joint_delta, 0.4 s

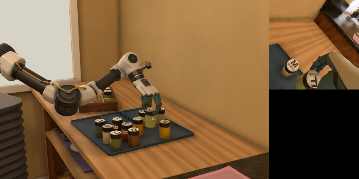R joints 26 59 87 19 -106 81, 408 -666 137, 1 -1 -100, -11 -99 0, 39, tips 15 20 124, 24 73 125, 6 74 125, -10 40 59, -21 40 53. Torso joints 252. Base. Camera -818 -1530 637, 76 59 -26, 61 -79 -1

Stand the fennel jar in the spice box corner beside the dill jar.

R720283419230437344485t501516497i499493499m500492498r500501498l500501498 B500500500
